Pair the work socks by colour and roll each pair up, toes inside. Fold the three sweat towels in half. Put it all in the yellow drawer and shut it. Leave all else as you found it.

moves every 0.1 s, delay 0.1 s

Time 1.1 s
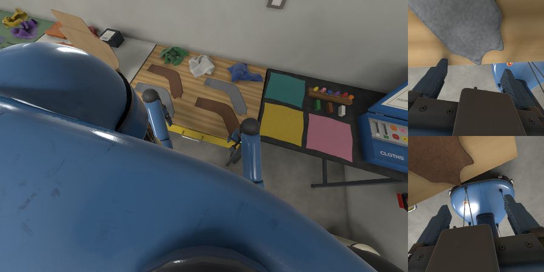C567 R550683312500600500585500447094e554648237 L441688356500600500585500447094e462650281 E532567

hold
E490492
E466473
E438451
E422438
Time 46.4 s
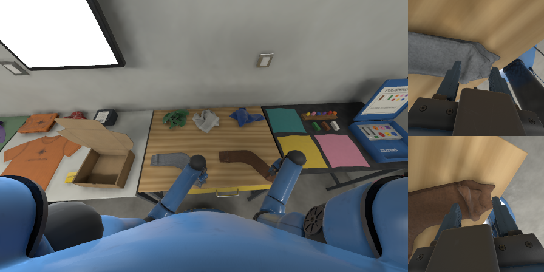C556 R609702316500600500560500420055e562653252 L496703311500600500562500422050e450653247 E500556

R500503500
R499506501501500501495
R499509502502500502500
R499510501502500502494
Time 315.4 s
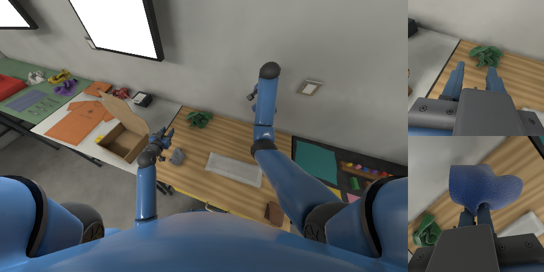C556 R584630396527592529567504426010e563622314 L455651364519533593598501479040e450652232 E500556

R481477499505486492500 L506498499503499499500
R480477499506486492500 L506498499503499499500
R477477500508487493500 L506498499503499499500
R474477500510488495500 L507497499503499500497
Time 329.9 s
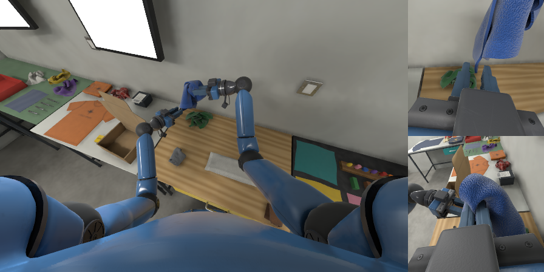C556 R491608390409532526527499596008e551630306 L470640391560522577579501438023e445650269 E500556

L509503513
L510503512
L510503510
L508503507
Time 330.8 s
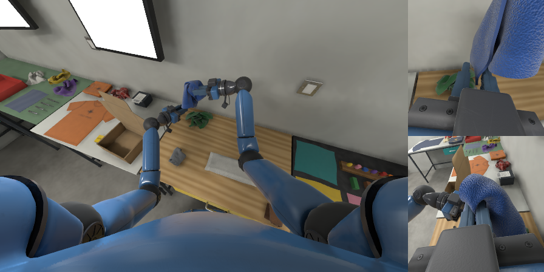C556 R491608390409532526527499596008e551630306 L476642398562523575577500437023e446648276 E500556

hold
hold
hold
hold
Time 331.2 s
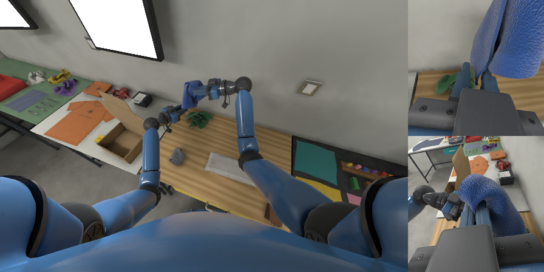C556 R491608390409532526527499596008e551630306 L476642398561523575577500437023e446648276 E500556

L501500500500500500493
L502501501500500500486
L503501501
L503500501500500500477
L503500501
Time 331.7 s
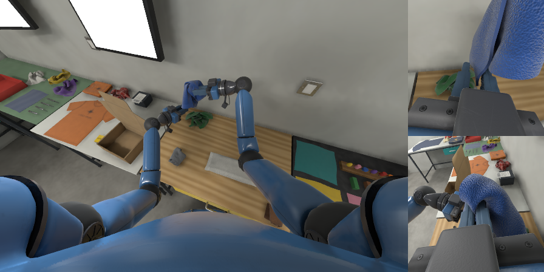C556 R491608390409532526527499596008e551630306 L477643398562523575577500437020e447648277 E500556

L502501501
hold
hold
hold
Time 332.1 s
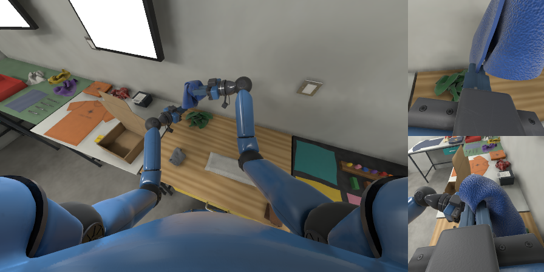C556 R491608390409532526527499596008e551630306 L478643399561523575577500437003e447648277 E500556

hold
hold
hold
hold
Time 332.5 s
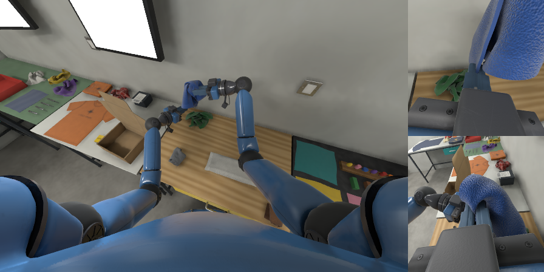C556 R491608390409532526527499596008e551630306 L478643399561523575577500437003e447648277 E500556

hold
hold
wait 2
L496494501502501503500
L491487502504502506500
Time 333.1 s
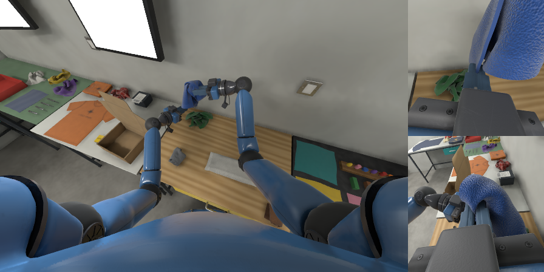C556 R491608390409532526527499596008e551630306 L477643399562523575577501437003e447648277 E500556

L486481504505503510500
R500499500 L483477505506503512500
R500498500 L482475504507503513500
L483475504507503514500
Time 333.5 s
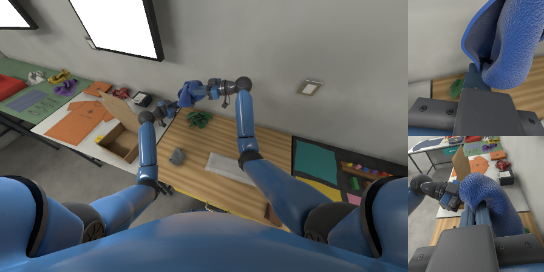C556 R491608390409532526527499596008e551630306 L471634401561526575573518434003e445646281 E500556

L486476503507504514500
R500499499 L487476503507504513500
R500498499 L489477502507504513500
L491478502507503513500
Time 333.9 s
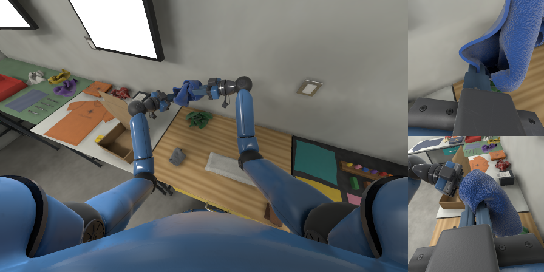C556 R491608390409532526527499596008e551630306 L464624402559531574563539433003e442643288 E500556

L491477502508503513500
R501499499 L491477501507504514500
R501498499 L492477501507504514500
R501498499 L494478501507503513500
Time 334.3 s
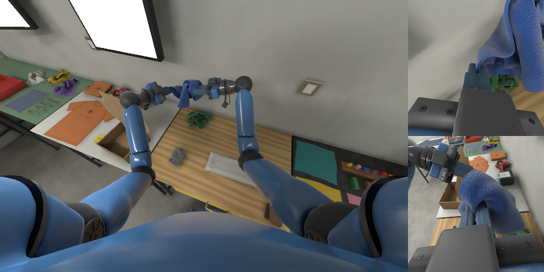C556 R491607390409532526527499596008e551629306 L460613403556535575548561436003e439638295 E500556

R501498499 L495480501507503513500
R502499499 L495480501507504513500
R502499499 L497482500507504513500
R502500499500500500510 L498485499507504513500
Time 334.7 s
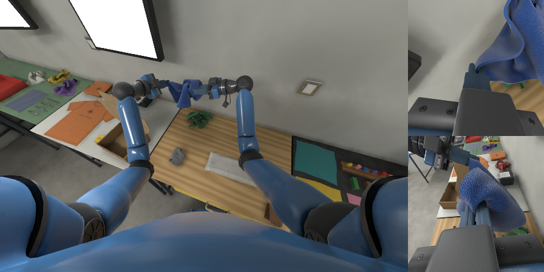C556 R492607390409532526527499596008e551629306 L458605404553537576533574441003e438635299 E500556

R503500498 L499486498507503513500
R504500498500500500524 L499486497507503513500
R505499497 L500488498507504514500
R507499497500500500533 L500489498507504514500
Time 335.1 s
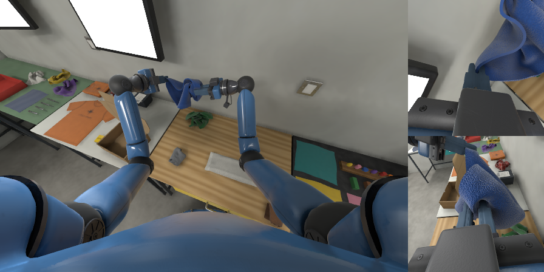C556 R493607389409532526528499596021e552630306 L457599403549540577514584448003e439633302 E500556

R508500497 L499490498507503513500
R510502496 L500491498507503513500
R515507491501506502500 L500492499506503511500
R520514486502512504500 L500492500505503509500
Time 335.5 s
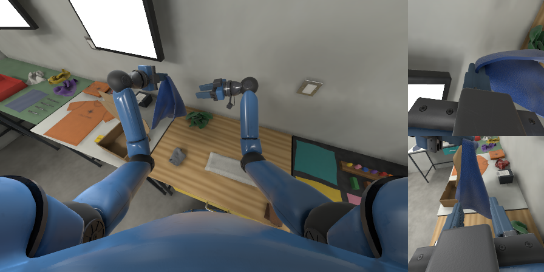C556 R498608387409531528529499596047e554631304 L457595402545541579493590457003e439631304 E500556

R521522481503514504500 L500493499505503508500
R517527479503514504500 L501494498504502508500
R507528481503513504500 L501497499503501505500
R498527485503513503500
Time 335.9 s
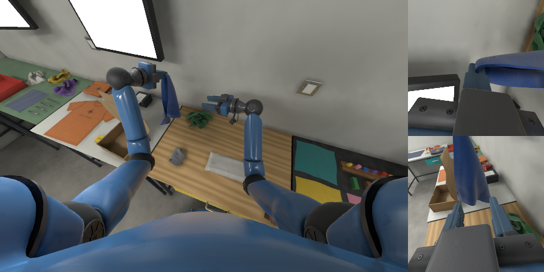C556 R505620379417524550551498586047e556646280 L457592403543541580481591464003e440630306 E500556

R491527487502513503500
R488527488502513504497
R485527487502513504500
R481527487503513503496
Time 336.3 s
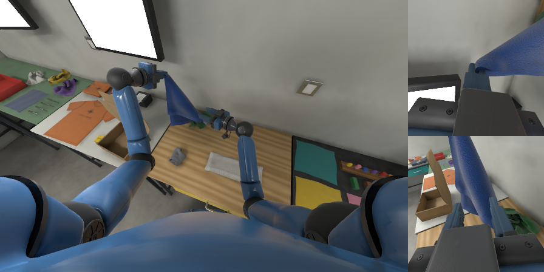C556 R501630373426518565565498576047e555651265 L457593402543541580481591464003e440630305 E500556

R475528488503513503500 L500499499
R471528490502512503500
R473522493502510503500
R479514496502507502500
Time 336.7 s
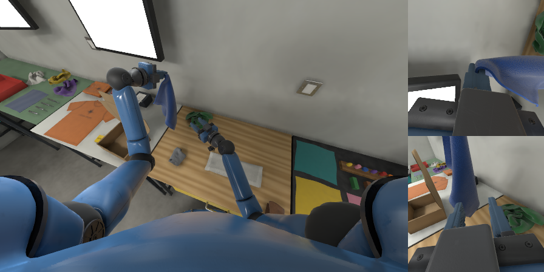C556 R490643369439513578579499562043e554653251 L457592403543541580481591464003e440630305 E500556

R489507498
hold
hold
hold
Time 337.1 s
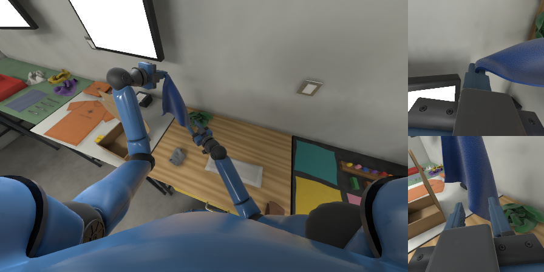C556 R486645368442511581581499558043e554653250 L457593402543541580481591464003e440630305 E500556

hold
R500499499
hold
hold
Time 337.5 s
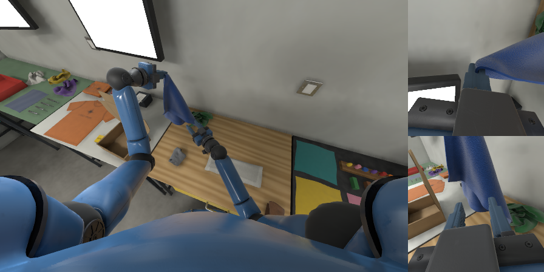C556 R486645368442511581581499558043e554653250 L457593402543541580481591464003e440630305 E500556

hold
hold
hold
hold
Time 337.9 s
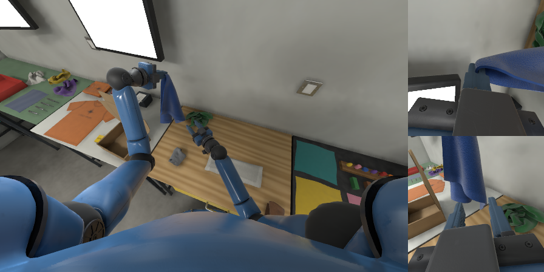C556 R486645368442511581581499558043e554653250 L457593402543541580481591464003e440630305 E500556

hold
hold
hold
hold
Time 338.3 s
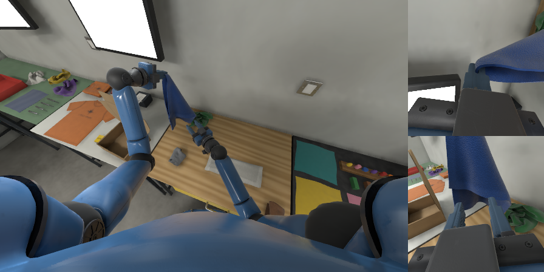C556 R486645368442511581581499558043e554653250 L457593402543541580481591464003e440630305 E500556

hold
hold
hold
hold
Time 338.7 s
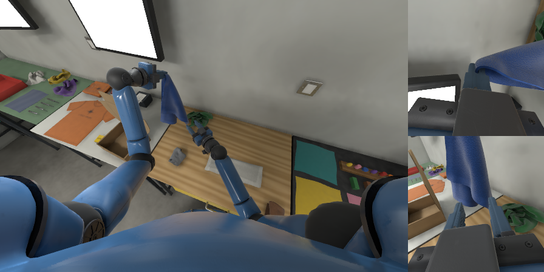C556 R486645368442511581581499558043e554653250 L457593402543541580481591464003e440630305 E500556

hold
hold
hold
hold
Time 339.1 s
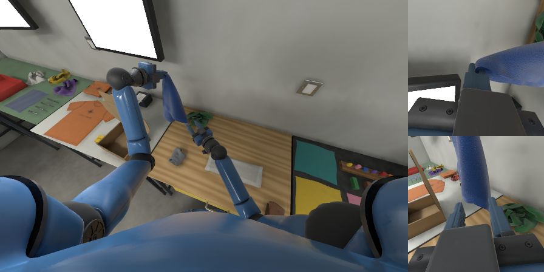C556 R486645368442511581581499558043e554653250 L457593402543541580481591464003e440630305 E500556

hold
hold
hold
hold
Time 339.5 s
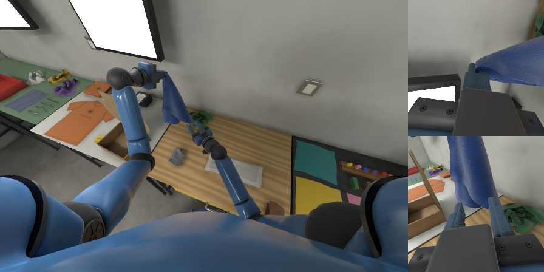C556 R486645368442511581581499558043e554653250 L457593402543541580481591464003e440630305 E500556

hold
hold
hold
hold
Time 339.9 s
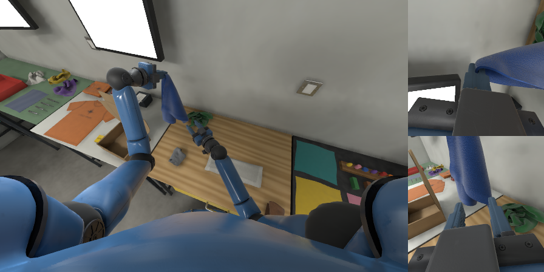C556 R486645368442511581581499558043e554653250 L457593402543541580481591464003e440630305 E500556

hold
hold
hold
hold
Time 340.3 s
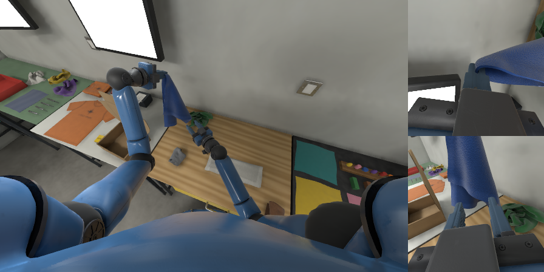C556 R486645368442511581581499558043e554653250 L457593402543541580481591464003e440630305 E500556

hold
hold
hold
hold
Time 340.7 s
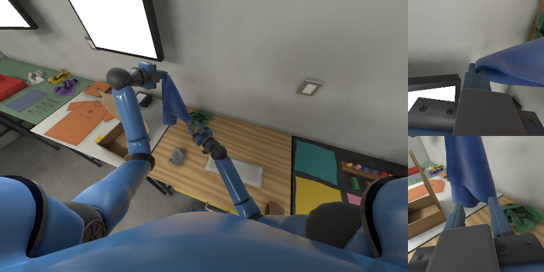C556 R486645368442511581581499558043e554653250 L457593402543541580481591464003e440630305 E500556

hold
hold
hold
hold
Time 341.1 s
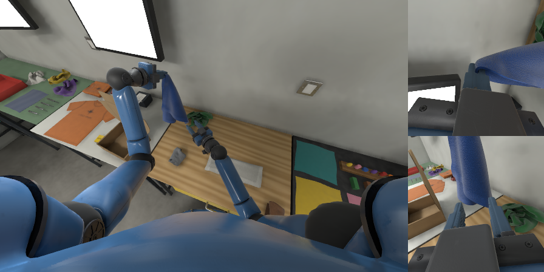C556 R486645368442511581581499558043e554653250 L457593402543541580481591464003e440630305 E500556

hold
hold
hold
hold
